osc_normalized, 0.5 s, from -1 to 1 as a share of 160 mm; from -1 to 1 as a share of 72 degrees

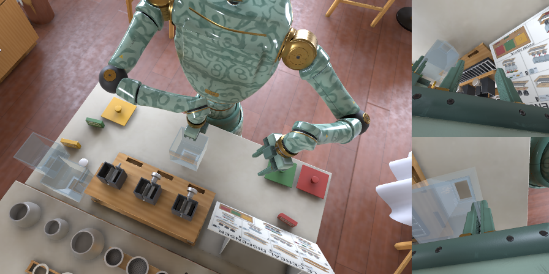R 331 5 135, 0 0 -100, -100 0 0, 4. L 394 265 259, 23 -34 -91, 82 58 -1, 56. Base. Camera 790 166 1153, -42 -10 -90, -38 92 7

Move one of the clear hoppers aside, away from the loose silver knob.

[-0.001, 0.002, -0.015, -0.001, -0.001, -0.007, 0.57, 0.000, 0.000, 0.000, 0.000, 0.000, 0.000, -0.02, 0.000, 0.000, 0.000]
